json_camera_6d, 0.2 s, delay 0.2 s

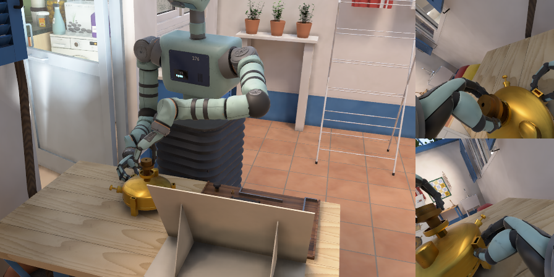R -272 144 1550, 56 64 -53, -79 22 -57, 14, tips 13 26 104, 17 52 105, 3 52 105. L -209 85 1442, -2 92 39, 72 -26 64, 45, tips 13 -10 105, 20 -68 105, 5 -68 105. Base. Camera 805, 3 -92 -39
{"right": {"position": [-0.272, 0.144, 1.550], "rotation": [0.247, -0.738, -0.629, -0.792, 0.221, -0.570], "gripper": 0.014, "thumb": [0.013, 0.026, 0.104], "index": [0.017, 0.052, 0.105], "middle": [0.003, 0.052, 0.105]}, "left": {"position": [-0.209, 0.085, 1.442], "rotation": [-0.689, -0.301, 0.659, 0.724, -0.256, 0.640], "gripper": 0.045, "thumb": [0.013, -0.010, 0.105], "index": [0.020, -0.068, 0.105], "middle": [0.005, -0.068, 0.105]}, "base": [0.000, 0.000, 0.000]}

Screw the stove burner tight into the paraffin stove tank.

{"right": {"position": [-0.271, 0.144, 1.550], "rotation": [0.246, -0.738, -0.629, -0.791, 0.221, -0.570], "gripper": 0.000, "thumb": [0.015, 0.047, 0.096], "index": [0.017, 0.038, 0.100], "middle": [0.003, 0.045, 0.103]}, "left": {"position": [-0.208, 0.085, 1.443], "rotation": [0.088, -0.395, 0.914, 0.996, 0.061, -0.069], "gripper": 0.031, "thumb": [0.014, -0.028, 0.102], "index": [0.019, -0.059, 0.105], "middle": [0.006, -0.059, 0.103]}, "base": [0.000, 0.000, 0.000]}
